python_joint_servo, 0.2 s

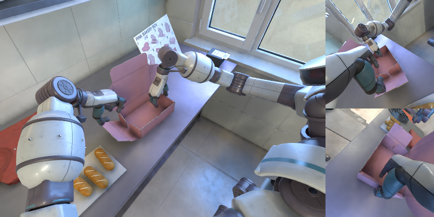R joints 93 22 -49 94 74 -96 -37, 732 5 39, 2 -23 -97, -8 97 -23, 27, tips 22 25 153, 22 90 154, 8 55 95. L joints 107 64 -61 96 120 -77 -57, 711 299 164, 1 -14 -99, -7 99 -14, 21, tips 24 -29 134, 25 -87 135, 9 -54 93. Torso joints 290. Camera 238 505 738, 47 -49 -73, -69 -72 4
right.servo_j([1.618, 0.382, -0.863, 1.635, 1.284, -1.684, -0.644])
right.gripper.move(0.027)
right.move_thumb(0.022, 0.025, 0.153)
right.move_index(0.022, 0.090, 0.154)
right.move_middle(0.008, 0.055, 0.095)
left.servo_j([1.860, 1.115, -1.067, 1.679, 2.100, -1.337, -0.995])
left.gripper.move(0.021)
left.move_thumb(0.024, -0.029, 0.134)
left.move_index(0.025, -0.087, 0.135)
left.move_middle(0.009, -0.054, 0.093)
torso.move(0.290)

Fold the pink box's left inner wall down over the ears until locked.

right.servo_j([1.593, 0.388, -0.853, 1.639, 1.284, -1.654, -0.660])
right.move_thumb(0.021, 0.025, 0.153)
right.move_middle(0.008, 0.055, 0.094)
left.servo_j([1.863, 1.120, -1.061, 1.672, 2.103, -1.352, -1.000])
left.move_index(0.026, -0.087, 0.135)
